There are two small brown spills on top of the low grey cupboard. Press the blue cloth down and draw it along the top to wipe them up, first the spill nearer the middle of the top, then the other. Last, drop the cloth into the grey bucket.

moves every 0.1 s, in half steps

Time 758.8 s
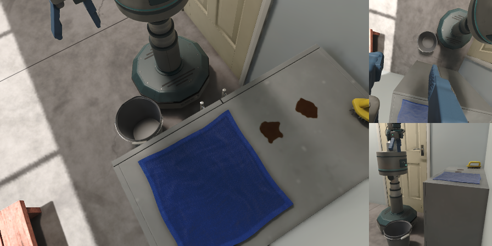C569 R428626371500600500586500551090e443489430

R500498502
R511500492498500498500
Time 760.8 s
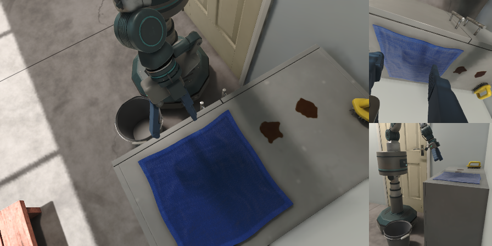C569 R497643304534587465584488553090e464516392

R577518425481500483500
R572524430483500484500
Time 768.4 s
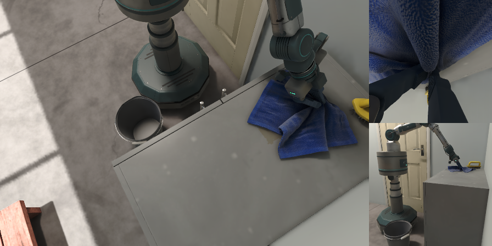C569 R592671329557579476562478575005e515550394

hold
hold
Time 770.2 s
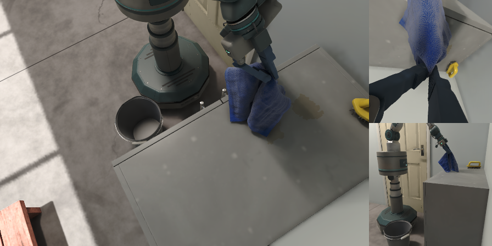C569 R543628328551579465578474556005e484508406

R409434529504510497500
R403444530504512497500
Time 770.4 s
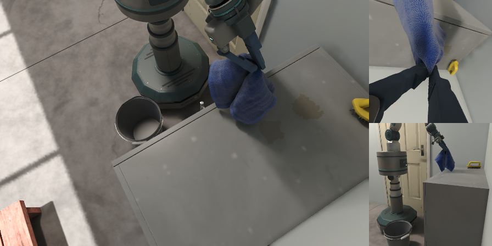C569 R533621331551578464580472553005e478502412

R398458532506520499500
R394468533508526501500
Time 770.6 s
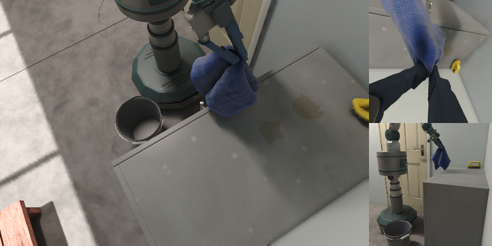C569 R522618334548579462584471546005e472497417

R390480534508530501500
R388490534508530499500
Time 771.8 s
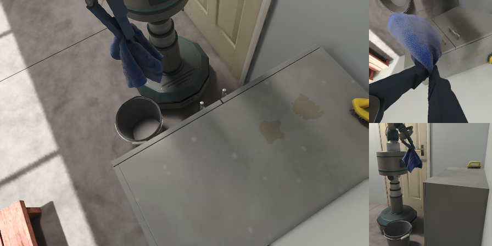C569 R453619354528584454593465493005e447487435

R407510529506522501500
R423514526506520501500
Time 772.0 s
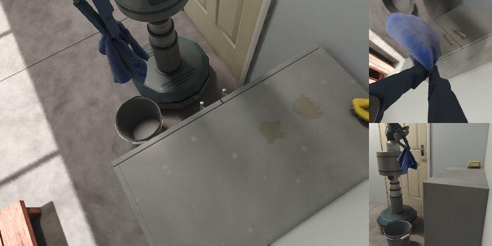C569 R444621357525585454592465485005e444487436

R441512522506516501500
R456508517504512501500
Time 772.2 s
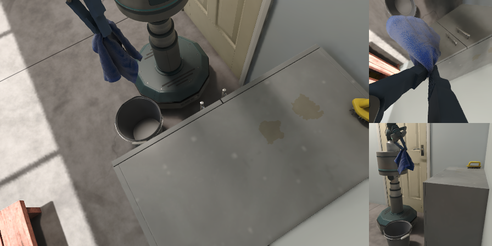C569 R438622359523586454591465479005e441487436

R475504510502508500500
hold
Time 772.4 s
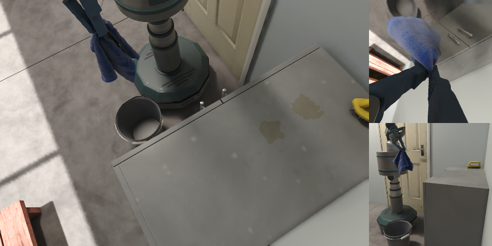C569 R436623359522586454591465477005e440487436

hold
R500498502
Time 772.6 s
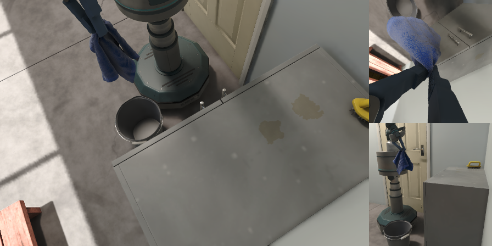C569 R436623359522586454591465477005e440487436

hold
hold
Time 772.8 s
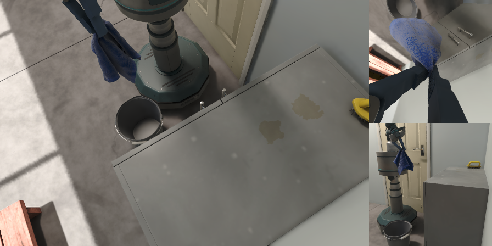C569 R436623359522586454591465477005e440487436

hold
hold
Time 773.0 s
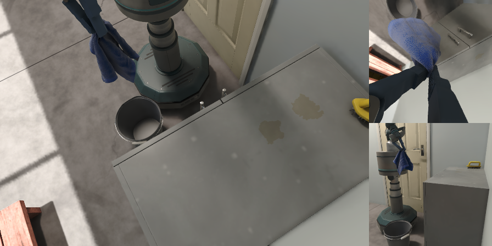C569 R436623359522586454591465477005e440487436

hold
hold
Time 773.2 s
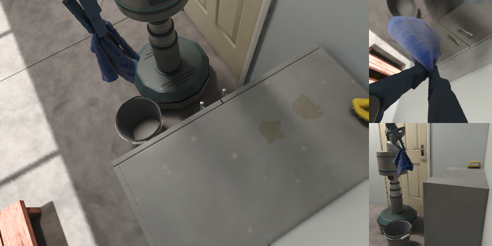C569 R436623359522586454591465477005e440487436

hold
hold
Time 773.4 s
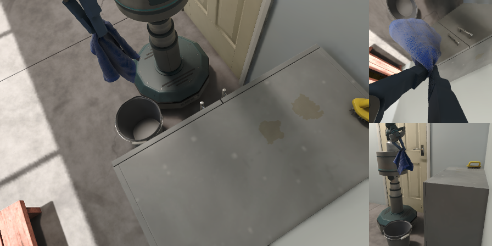C569 R436623359522586454591465477005e440487436

hold
hold
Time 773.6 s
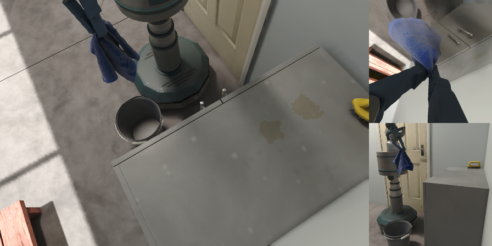C569 R436623359522586454591465477005e440487435

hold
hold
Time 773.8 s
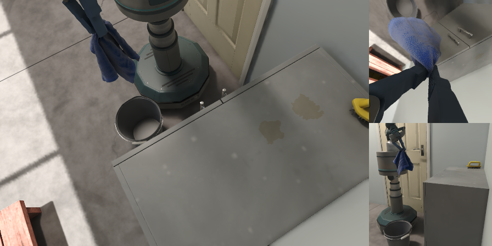C569 R436623359522586454591465477005e440487436

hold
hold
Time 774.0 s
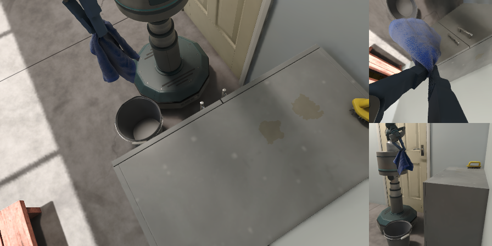C569 R436623359522586454591465477005e440487435

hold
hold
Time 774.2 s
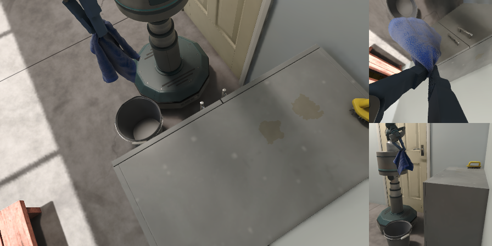C569 R436623359522586454591465477005e440487435

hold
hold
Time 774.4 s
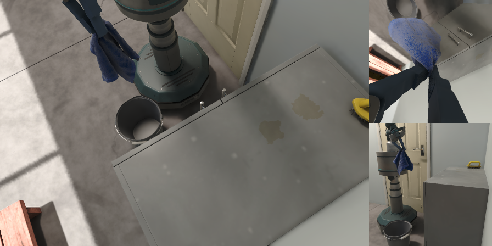C569 R436623359522586454591465477005e440487435

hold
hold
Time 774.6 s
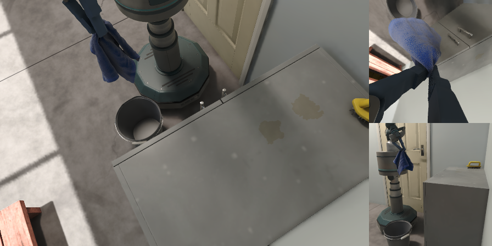C569 R436623359522586454591465477005e440487435

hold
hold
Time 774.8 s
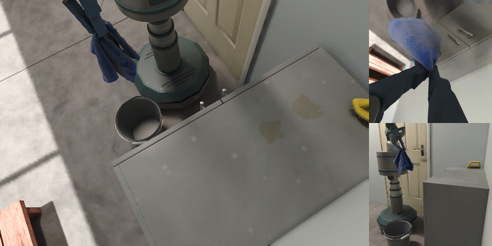C569 R436623359522586454591465477005e440487435

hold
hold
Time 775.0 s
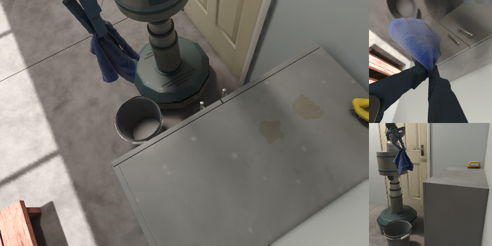C569 R436623359522586454591465477005e440487435

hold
R483508509502506500500
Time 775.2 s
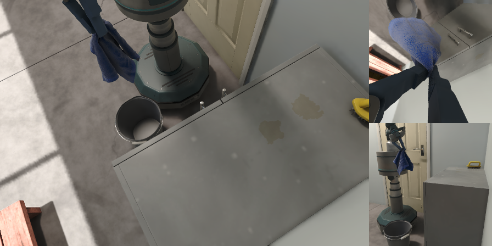C569 R436623359522586454591465477005e440487435

R462520514504512499500
R439538522504518499500
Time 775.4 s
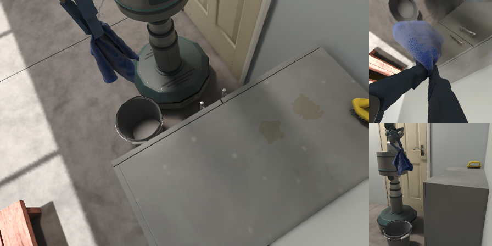C569 R430626361520587455589465472005e438488434

R427552524506520501500
R429568525506518499500
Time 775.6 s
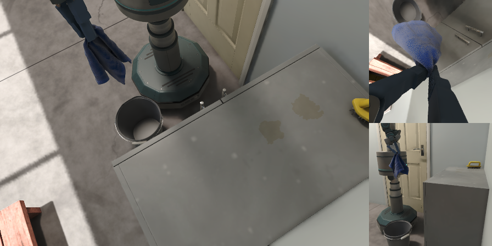C569 R422632363517588455587465465005e433490430

R439580522504512499500
R452592518
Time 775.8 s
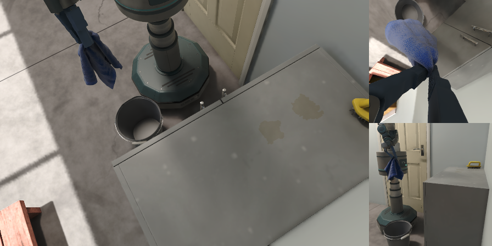C569 R416642365517588455585465462005e426495424

R464598514500504502500
R477600510
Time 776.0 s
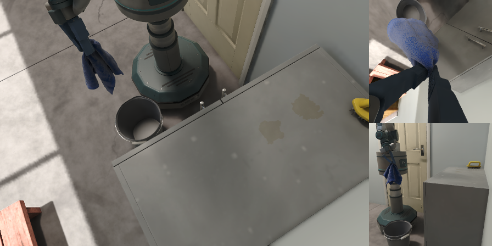C569 R413653366516588455585465461005e418503417

R487602508500502500500
R495604507
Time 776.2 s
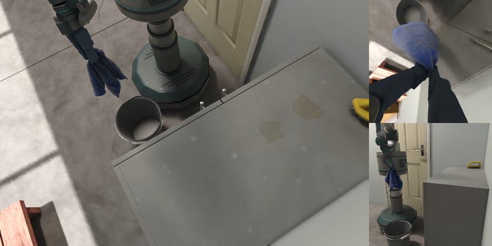C569 R411664366516588455585464461005e411512409

R497604505
R500604502
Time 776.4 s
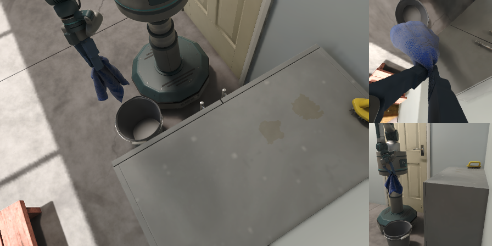C569 R411675366516588455585464461005e406522402

R500604502
R500606502
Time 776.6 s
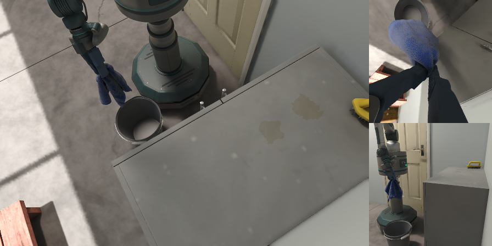C569 R411687366516588455585464461005e402533396

R501604504498500500500
R501604504
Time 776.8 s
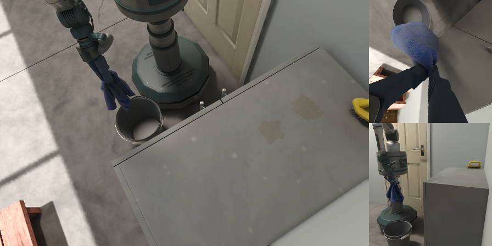C569 R411698366517588455585464462005e398545392

R500604502
R500604502500502500500
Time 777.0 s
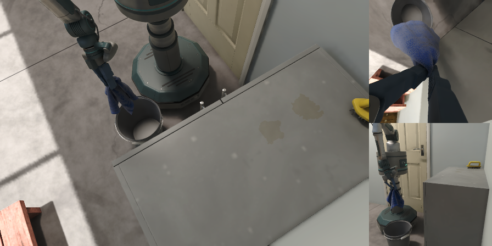C569 R411710366517587454585464462005e396557389

R502604502
R500604502
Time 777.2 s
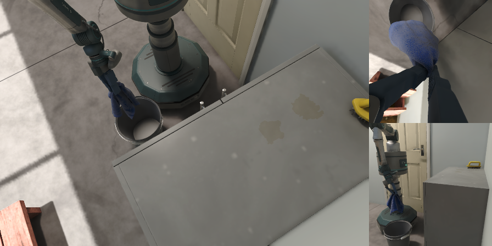C569 R411721366517587455585463461005e394568387

R500604502500500500500
R500604502
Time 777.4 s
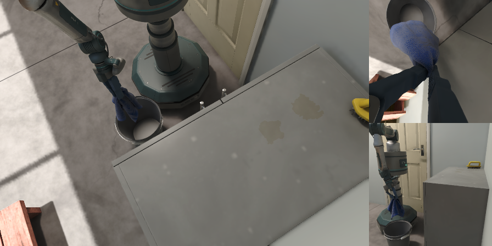C569 R411733365517587455585463462005e394580386

R501604504
R501604504500502500500
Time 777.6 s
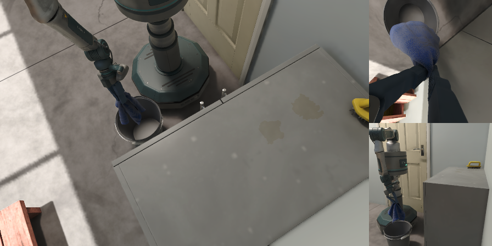C569 R411744365518587455585463462005e394592387

R501604504
R500602502
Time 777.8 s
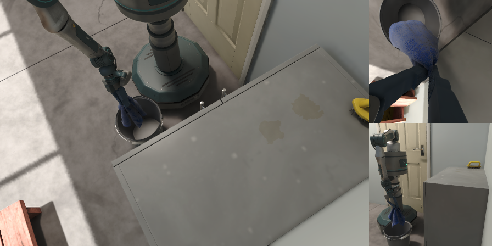C569 R411756365518587454584463461005e394603388

R500596502
R500578502
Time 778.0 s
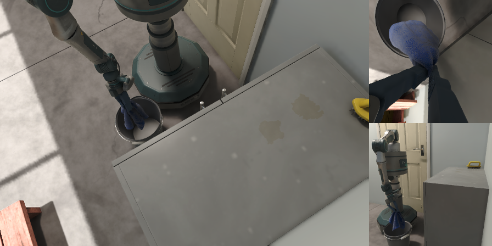C569 R411766365518587455584463461005e396613390

R501554504
R500526502
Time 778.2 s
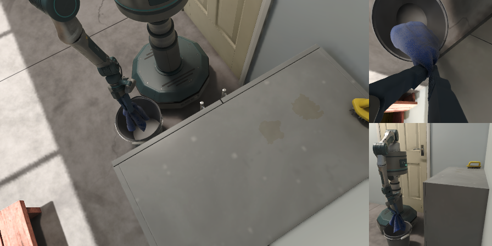C569 R411771366518587454584463461005e397620392

R500506502
R500498500
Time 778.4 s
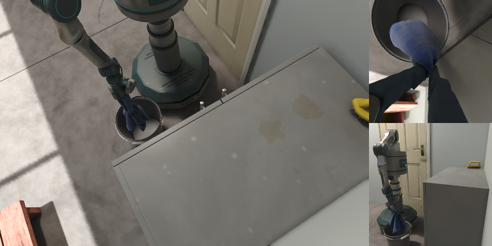C569 R411771366517587454584463461005e398621393

hold
hold
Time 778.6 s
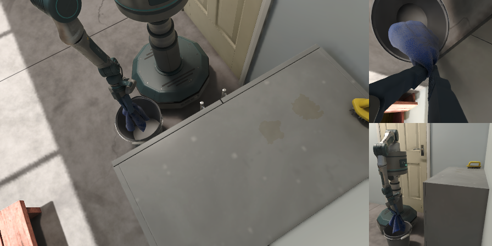C569 R411772365517587455584463461005e398621392

hold
R500496502500500498539
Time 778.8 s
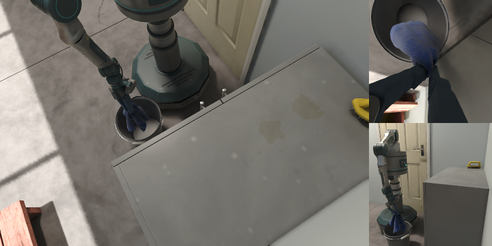C569 R411772365517587455584463461005e398621392

hold
hold
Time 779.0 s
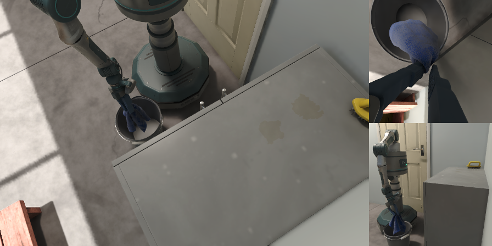C569 R411771366518587454584462461024e398621393

hold
hold
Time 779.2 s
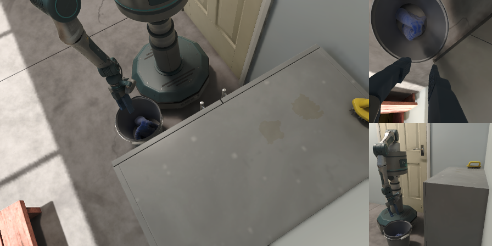C569 R411771366518587455584462461044e398621393

hold
R500492500498500500540
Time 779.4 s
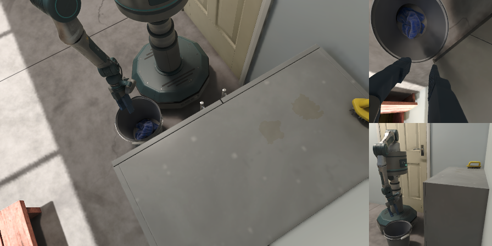C569 R411771366518587454584462461048e398621393

R500478500498500500540
R500460502500500500532
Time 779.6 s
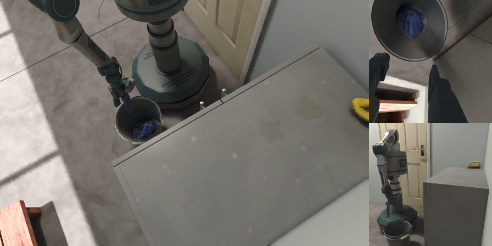C569 R411769365518587454584462461089e397620392

R500440502
R500430500
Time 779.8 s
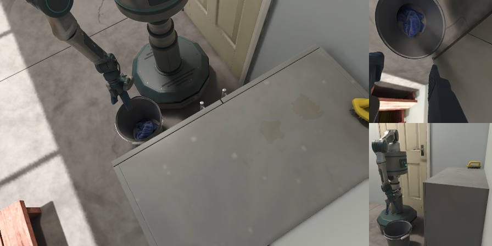C569 R411762366518587454584462461090e396614391

R500426500
R500432500500500500500
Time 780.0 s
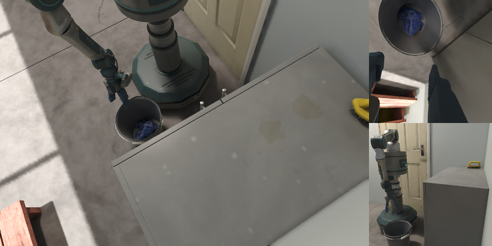C569 R411755366518587454584463461090e395607389

R502448502
R502466502
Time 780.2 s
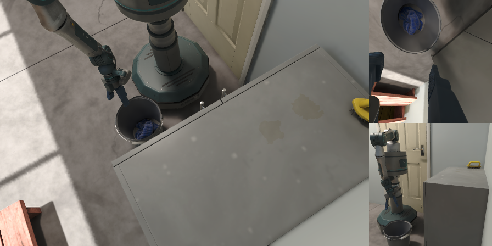C569 R411750366517587454584463461090e394601388

R500482502
hold
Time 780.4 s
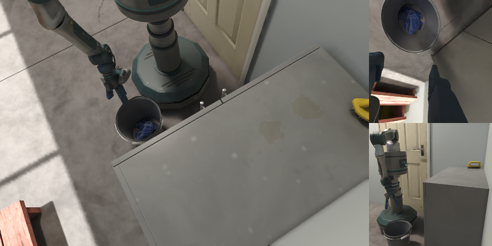C569 R411749366518587454584463461090e394599388

hold
hold
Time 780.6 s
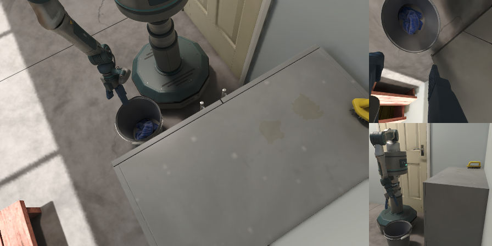C569 R411749366518587454584463461090e394599388

hold
R502498500
